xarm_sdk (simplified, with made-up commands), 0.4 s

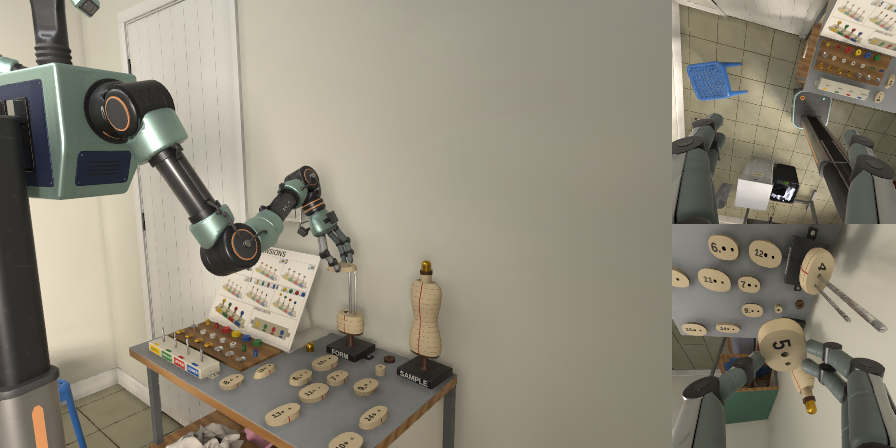R 492 -434 299, 13 -42 -90, 99 5 11, 41, tips 0 -30 145, 12 31 147, -12 27 146. L 315 327 548, 0 0 -100, 0 -100 0, 126, tips 0 75 145, 12 -74 147, -12 -74 147. Base. Camera -498 -995 591, 85 50 -16, 50 -87 -2
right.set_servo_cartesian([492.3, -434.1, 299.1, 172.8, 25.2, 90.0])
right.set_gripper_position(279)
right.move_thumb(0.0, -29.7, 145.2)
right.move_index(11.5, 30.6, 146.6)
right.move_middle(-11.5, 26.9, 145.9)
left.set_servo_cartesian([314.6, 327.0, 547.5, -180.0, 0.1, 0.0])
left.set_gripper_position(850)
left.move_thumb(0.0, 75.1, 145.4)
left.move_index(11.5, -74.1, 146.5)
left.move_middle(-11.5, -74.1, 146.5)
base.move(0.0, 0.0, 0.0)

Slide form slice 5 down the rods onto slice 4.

right.set_servo_cartesian([576.5, -416.4, 335.3, 171.9, 25.8, 73.4])
right.set_gripper_position(178)
right.move_thumb(0.0, -19.6, 143.1)
right.move_index(11.5, 19.9, 144.5)
right.move_middle(-11.5, 21.3, 144.7)
left.set_servo_cartesian([314.3, 326.8, 547.5, -180.0, 0.1, 0.0])
